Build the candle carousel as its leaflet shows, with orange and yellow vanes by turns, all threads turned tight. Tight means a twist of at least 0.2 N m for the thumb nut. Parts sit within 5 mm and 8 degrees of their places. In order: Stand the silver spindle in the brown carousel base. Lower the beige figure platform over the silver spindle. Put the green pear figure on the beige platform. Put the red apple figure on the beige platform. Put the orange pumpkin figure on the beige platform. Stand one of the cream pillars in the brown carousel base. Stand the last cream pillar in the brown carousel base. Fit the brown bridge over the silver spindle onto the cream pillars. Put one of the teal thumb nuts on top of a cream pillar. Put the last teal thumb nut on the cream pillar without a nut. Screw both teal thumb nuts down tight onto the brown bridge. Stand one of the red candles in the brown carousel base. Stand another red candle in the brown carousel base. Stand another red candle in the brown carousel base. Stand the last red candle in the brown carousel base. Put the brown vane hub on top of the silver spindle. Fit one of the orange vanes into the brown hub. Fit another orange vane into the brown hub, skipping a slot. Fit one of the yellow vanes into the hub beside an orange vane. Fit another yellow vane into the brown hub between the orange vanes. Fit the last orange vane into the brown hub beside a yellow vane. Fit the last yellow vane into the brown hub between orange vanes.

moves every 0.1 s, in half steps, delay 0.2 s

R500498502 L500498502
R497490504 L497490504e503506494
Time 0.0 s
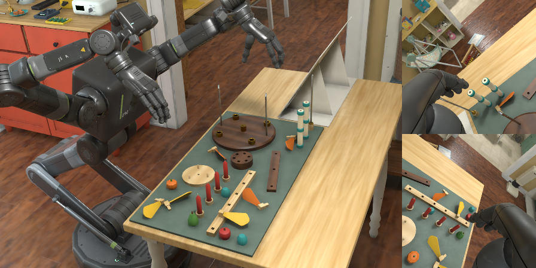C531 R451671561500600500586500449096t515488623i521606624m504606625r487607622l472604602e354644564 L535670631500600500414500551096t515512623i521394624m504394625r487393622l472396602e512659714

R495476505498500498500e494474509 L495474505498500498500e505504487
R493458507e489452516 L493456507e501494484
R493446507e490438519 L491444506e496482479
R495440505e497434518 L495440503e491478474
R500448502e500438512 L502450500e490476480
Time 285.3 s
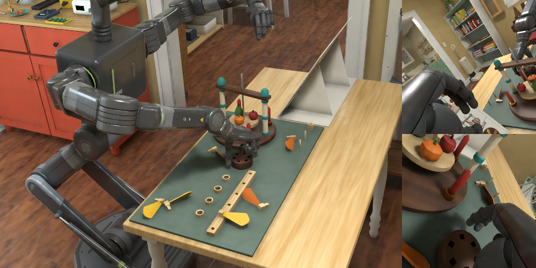C531 R514735592506600504583492555083t515497625i524594626m506595625r490540566l478539559e436657532 L541678710501585448481551584021t515471625i524436625m506435625r490460566l479461560e466667771

Rt500502500i500496500m500495500
Rt500502500i500496500m500495500
Rt500502499i500496500m500495500
Rt500502499i500496500m500495500
Rt500503500i500496500m500500499
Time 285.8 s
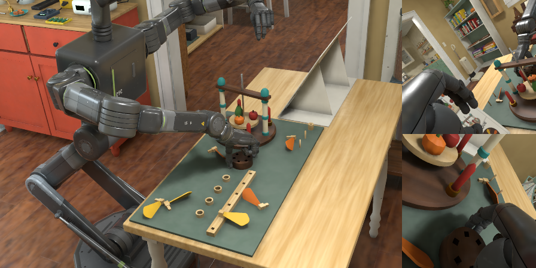C531 R515736592506600504583492555072t515501625i524588626m506587625r490540566l478539559e436658532 L541678710501585448481551584021t515471625i524436625m506435625r490460566l479461560e466667771

Rt500501500i500496500m500501500
Ri500501500
R498496500t500508501i500498500m500496500r500500499
R498480500t501515500i500494500m500492499r500500497l501500497
R498462500t501519500i499490500m500490499e496474501
R498454500r500500497
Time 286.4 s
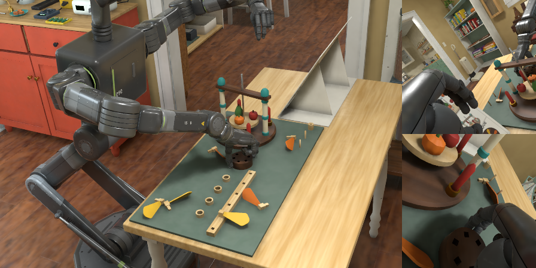C531 R515735592506600504583492555067t515503625i524585626m506586625r490540565l479539559e436657532 L541678710501585448481551584021t515471625i524436625m506435625r490460566l479461560e466667771

R498458500i499490499r500500497l501501498
R496474497t500518499l501501498
Ri499491499r500500497l500500498
Rl500500498
Rr500501497l500500498
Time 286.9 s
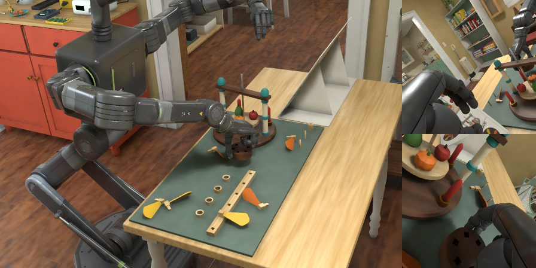C531 R514727592507600504583492555066t515504624i524584625m506585625r490540560l479540555e434653531 L541678710501585448481551584021t515471625i524436625m506435625r490460566l479461560e466667771

hold
Rt501519500r500501498l500501498
R498488502
R500468502
R500438508498496500500r499501499l500501499
R501410518498492500500e495460507
R500392533500488500500e500458512
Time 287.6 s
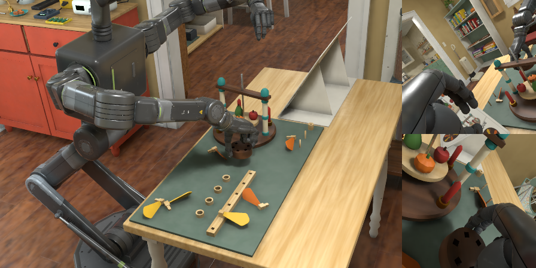C531 R515723593506600504583492555066t515504625i524584625m506585625r490541557l478541552e433650531 L541678710501585448481551584021t515471625i524436625m506435625r490460566l479461560e466667771

R502386545500486500500r500502499e506458522
R504388556500484500500e519462530
R506388562498484500500e522458537
R507398571498482500500e528462544
R507402579500482500500
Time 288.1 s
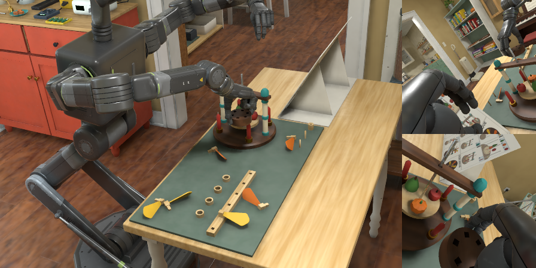C531 R516695604506600504576493565066t515504625i524584625m506585625r490543556l478542551e436639537 L541678710502585448481551584021t515471625i524436625m506435625r490460566l479461560e466667771

R508414589500484500500
R508432599500486500500
R508454599500488500500e539476573
R508480589500490498500e536484568
R506506566500494498500e529498550
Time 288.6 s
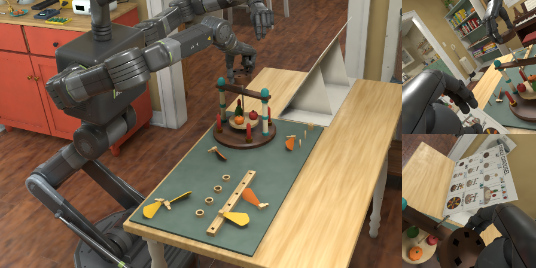C531 R518673628505600504565494576066t515504625i524584625m506585625r490543555l478542551e446631554 L541678710501585448481551584021t515471625i524436625m506435625r490460566l479461560e466667771

R501522537500496498500e519508526
R499524514e512512510
Re506508503
hold
hold
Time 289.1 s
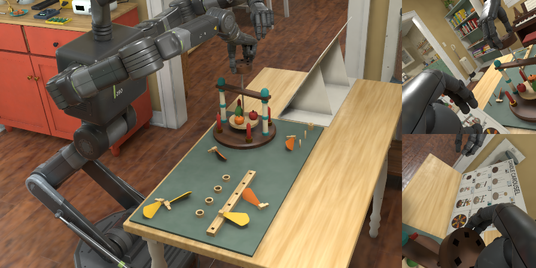C531 R520676640506600504561493579066t515504625i524584625m506585625r490543555l478542551e451632561 L541678710501585448481551584021t515471625i524436625m506435625r490460566l479461560e466667771

hold
R496504499
R496512497
R496514497t502518500
R496512497
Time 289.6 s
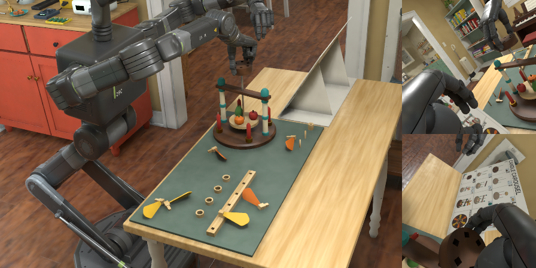C531 R520677640506600504561493579066t515504625i524584625m506585625r490543555l478542551e451632561 L541678710502585448481551584021t515471625i524436625m506435625r490460566l479461560e466667771

R498506500
hold
hold
R496498499
hold
R496504497
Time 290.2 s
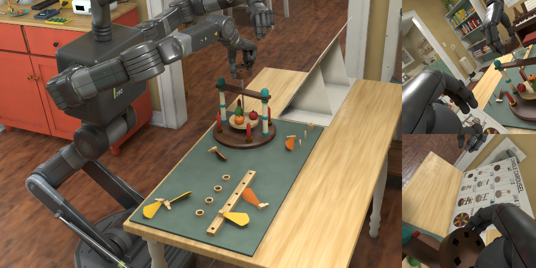C531 R520680640506600504561493579066t516503625i523584625m506585625r490543555l478542551e451634560 L541678710501585448481551584021t515471625i524436625m506435625r490460566l479461560e466667771

R498512498e501498504
R498516498
R498512500
hold
R496500499
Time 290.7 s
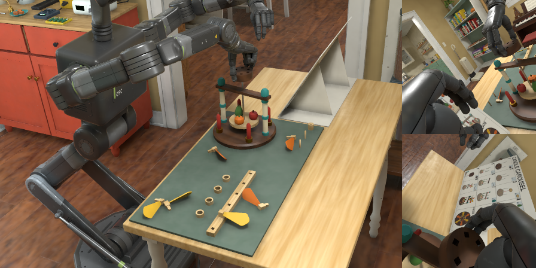C531 R520683640506600504561493579066t516503625i523584625m506585625r490543555l478542551e451634560 L541678710502585448481551584021t515471625i524436625m506435625r490460566l479461560e466667771

R496498499t500518500
hold
Rt500514500i500494500m500494499
Rt500505500i500498500m500498500
Rt500499500i500501500m500501500
Rt500499500i500501500m500501500
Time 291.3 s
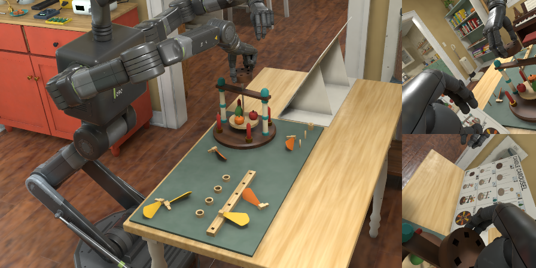C531 R520683640506600504561493579067t515503625i524585625m506585625r490543555l478542551e451634560 L541678710501585448481551584021t515471625i524436625m506435625r490460566l479461560e466667771

Rt500498500i500502500m500502500
Rt500498500i500503500m500502500
Rt500495500i500507500m500507500r500499501l500499501
Rt500496500i500508500m500508500r500499502
R498494500t500499500r500498506l501498505
R496478497t500502500r500499504l501499504
